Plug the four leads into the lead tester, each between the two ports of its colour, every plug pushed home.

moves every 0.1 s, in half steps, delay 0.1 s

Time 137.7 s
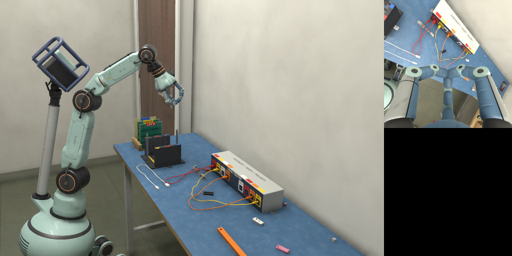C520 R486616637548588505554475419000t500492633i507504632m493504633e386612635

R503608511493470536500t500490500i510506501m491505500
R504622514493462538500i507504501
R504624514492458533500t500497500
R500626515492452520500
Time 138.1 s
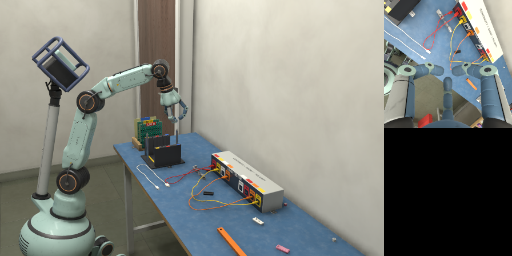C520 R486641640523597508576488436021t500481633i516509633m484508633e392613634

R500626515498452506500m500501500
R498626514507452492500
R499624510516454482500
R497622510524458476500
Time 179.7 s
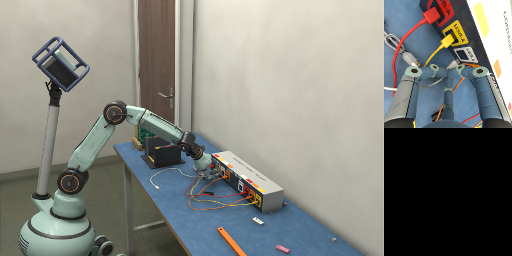C520 R532708652556579526571471435000t500491633i505503632m493506634e417625635

hold
R506500502504500499500
R509500505509500498500
R511502505509502498500
R510502507507502498500
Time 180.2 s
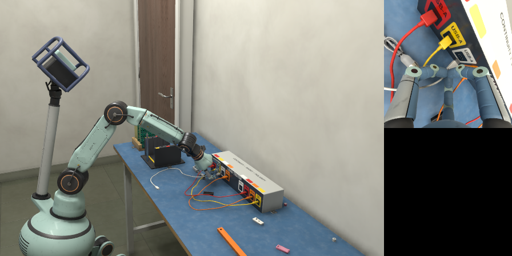C520 R533708653556577529570474434000t500491633i505503632m493506634e418625635

R510500507
R511500505502500499500
R509500505
R509500505
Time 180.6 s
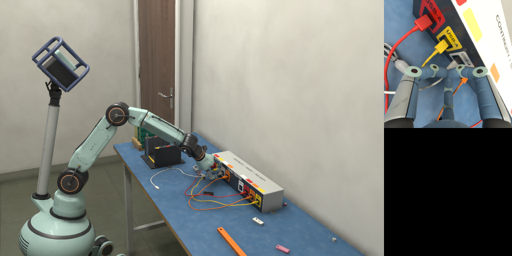C520 R535708654557576531570475433000t500491633i505503631m493506634e420626635

Rt500514489i484491486m518488483
Rt500516487i483490483m520487480
R506500502t500517486i481489481m521486478
hold
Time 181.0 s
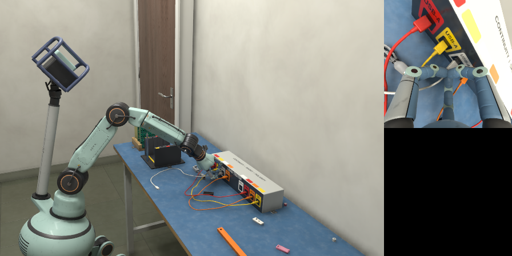C520 R535708654557576531570475433000t500491633i505503631m493505634e420627635

hold
R510500503500500500500t500520483i478487476m524485473
R515500507t500521482i477487475m525484471
R517502507
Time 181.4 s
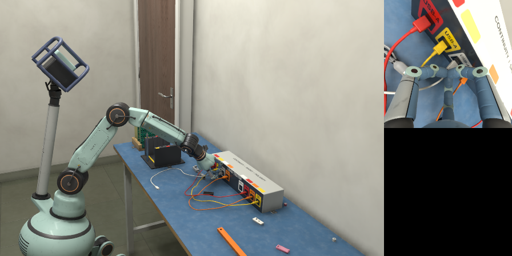C520 R536708654557576531570475433000t500492633i505503631m493506634e421627635

R516504509
R517502507
R520502508
R520502508
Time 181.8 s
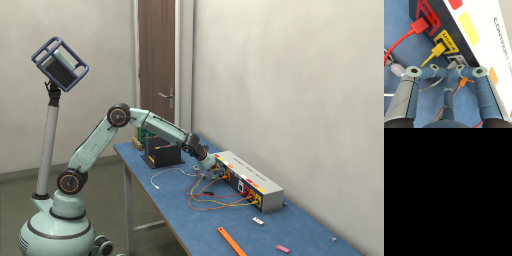C520 R537708655556577531570475433000t500491633i505503631m492505633e422628635

hold
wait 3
R513502506
R508502502
R502502501
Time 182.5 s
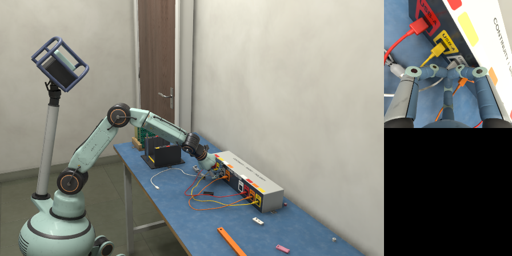C520 R537708655557576531570475433000t500491633i505503631m492505634e421627635

R499502498
R497502497
Rt500520483i478487477m525485473
Rt500520482i477487476m525484472
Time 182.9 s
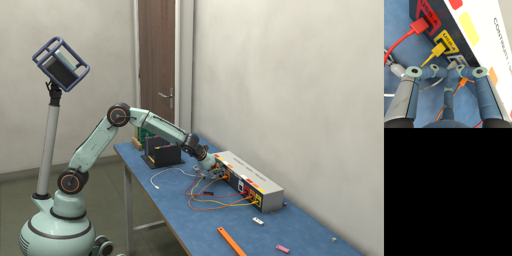C520 R537708655557576531570475433000t500492634i505503632m493506634e421627635

Rt500521481i477486474m526484470
R500500500500500500500
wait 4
Rt500517485i481489480m522486476
Rt500506493i493496492m509493489
Rt500495498i506503499m497501497
Rt500493499i509505501m494502499
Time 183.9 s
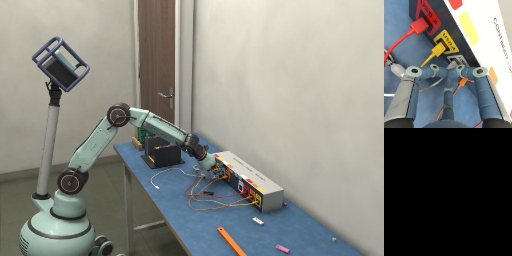C520 R537708655557576531570475433001t500491632i506503630m493506632e421627635

Rt500492500m493503500
Rt500496501i505503502m495502501
hold
hold
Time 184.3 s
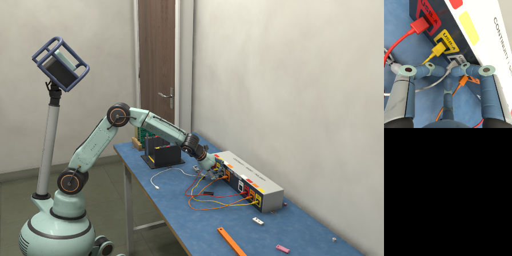C520 R537708655557576531570475433016t500484632i513508632m486508632e421627635

hold
R484482491t500496500i504502500m497502500
R467460484499500502500
R454438478499504504500
R446426477496508507500
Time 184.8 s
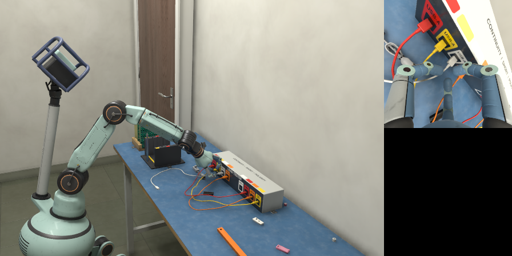C520 R530700652556577530569476432023t500480633i517509632m484510632e414622634

R439430479493518515500
R434444484489528522500
R424462487490538526500
R414474488491546524500
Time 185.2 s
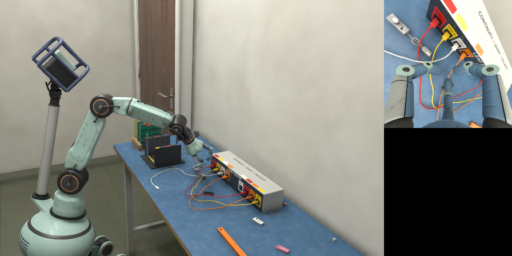C520 R513687647548587512555481419023t500480632i517510632m483510632e400616635

R403482489493552523500
R398488492496556520500
R398496492496558513500
R396500491496560507500
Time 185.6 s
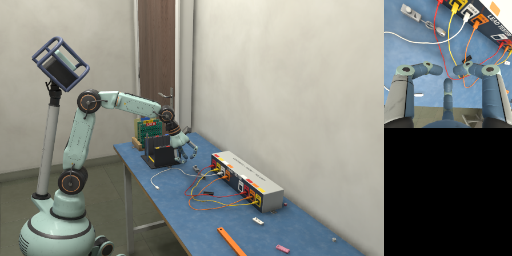C520 R493685644540592494524483405024t500480632i517510632m483510632e385611635

R396504491496556501500
R398510492493554496500
R402520493492550493500
R407536495490544493500
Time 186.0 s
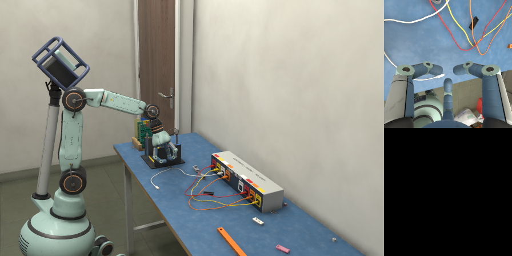C520 R471687641536590475484479403024t500480632i517510632m483510632e369609630

R422560495490534493500
R442578497489524495500
R461574499494514498500
R479556500
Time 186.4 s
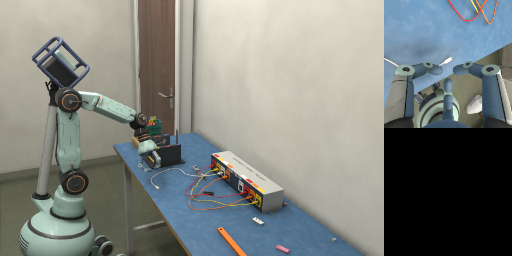C520 R458702640535586462465474410024t500480632i517510632m483510632e368609627

R490530499500500500500
hold
hold
hold
hold
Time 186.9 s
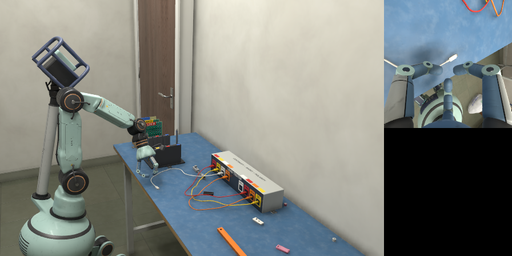C520 R456706640535586462465474410024t500480632i517510632m483510632e369609627

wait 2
R512520487
R524540476
R525540474
R519532479
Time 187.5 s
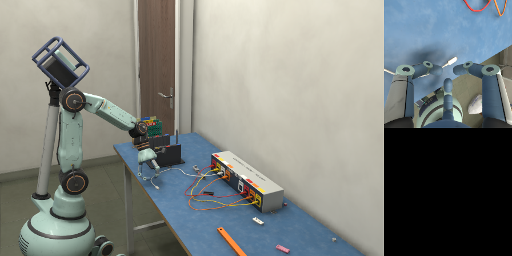C520 R460711637534586462465474410024t500480632i517510632m483510632e374609630

R510526488
R503520497
R500514500
R500512500
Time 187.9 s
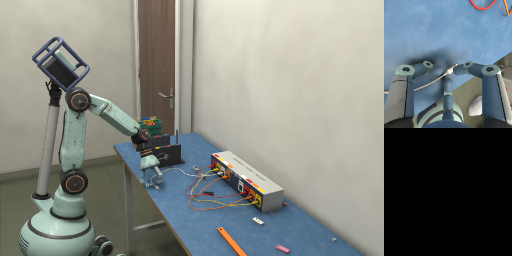C520 R462716635534586462465474410023t500480632i517510632m483510632e377610632

hold
hold
Rt500504501i496498500m503497500
Rm503497501
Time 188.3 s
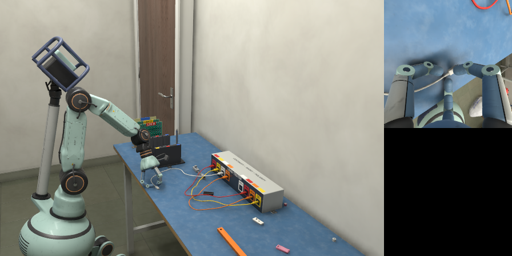C520 R462717635535586463465475410022t500482631i517510632m484510632e377610632

Rt500504501i496498500m503497501
Rt500504500i496498500m503497500
Rt500504500i496498500m504497500
Rt500504500i496498500m504497500
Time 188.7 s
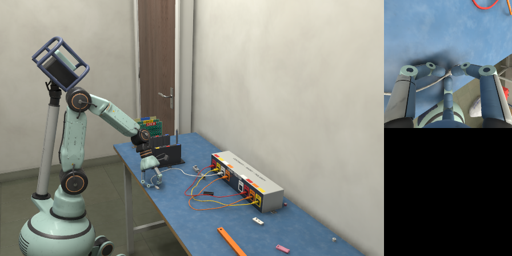C520 R462717635535586463465475410012t500487632i512507633m488507632e377610632

Rt500504501i496498500m504497500
Rt500504501i496498500m504497500
Rt500504501i496498500m504497500
Rt500500499i499499499m501499499
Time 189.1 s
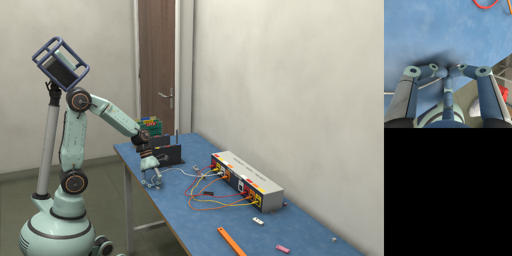C520 R462717635535586463465475410003t500491633i508505633m492506633e377610632

Rt500507495i491495493m509494492
Rt500513490i484491486m517489485
Rt500517487i480489481m521487479
Ri482489483
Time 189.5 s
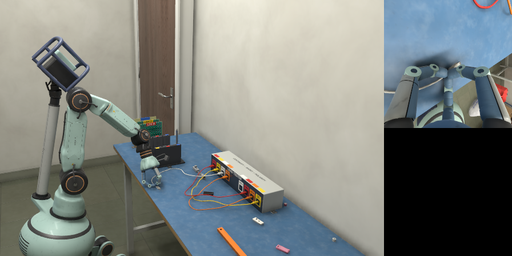C520 R461717635535586462465475410000t500492632i506503631m493506633e377610632

R501506498
hold
hold
R501508498
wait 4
R501504498
R501500498
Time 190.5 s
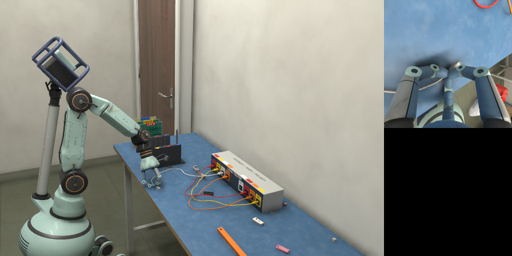C520 R461717635534586462465474410000t500492632i506503631m493506633e377610632

R501492498
R500480500
R500470500t500513490i485491487m517488484
R500456500t500512491i487492489m516489486
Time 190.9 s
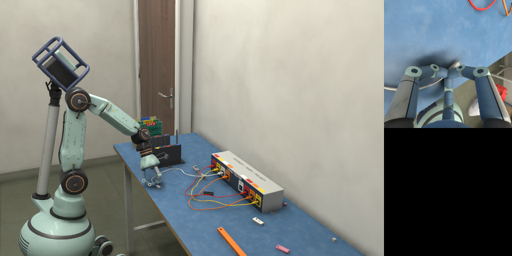C520 R462713635535586462465474410000t500492633i506503631m493506633e375609631

R500446500
R500446500
R500456500
R500474500
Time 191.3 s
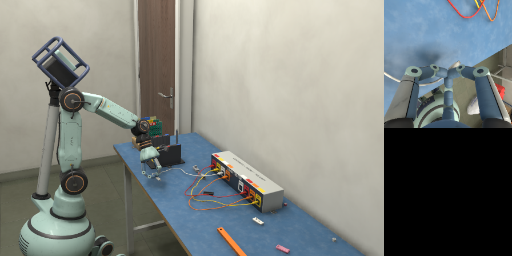C520 R462702635535586462465475410000t500492633i506503631m493505633e369609629

hold
hold
hold
R507490498502514499500
R514476494505530497500
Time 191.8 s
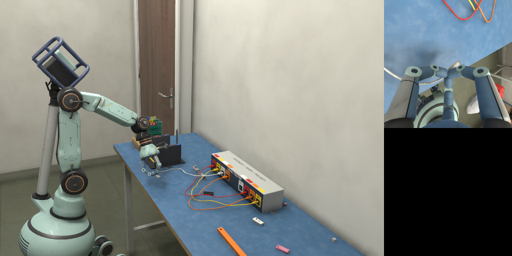C520 R462701634534586462464475410000t500492633i506503631m493505633e369609629

R521466487505544497500
R526456483507554496500
R536444479509556492500
R544436472509554490500
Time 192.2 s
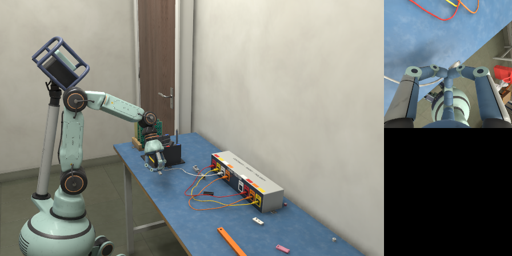C520 R467692631522588457434481428000t500492633i506503631m493505633e376610633

R558432459512542489500t500514489i484491486m518488483
R572434449515524486500t500515488i483490484m520487480
R581450439519498485500t500517487i481489482m521486478
R585466434519474485500
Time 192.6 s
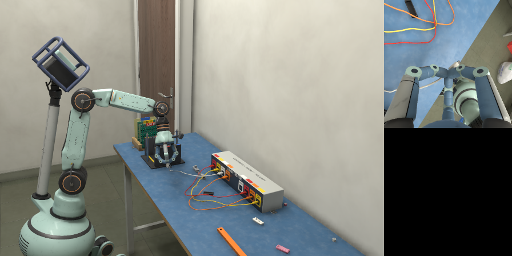C520 R480678622519591462416494445000t500492633i506503631m493505634e384611635

R585480434519458487500t500517486
R581490439514452488500
R579502447510448486500
R579510455508444486500
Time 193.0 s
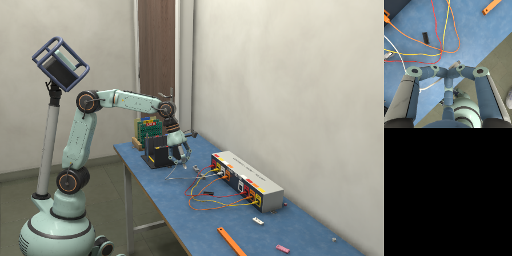C520 R499674609535592483437510423000t500492633i506503631m493506634e393613633

R574518464506442487500
R568524475503442489500
R564532488506440487500
R562540496506440487500
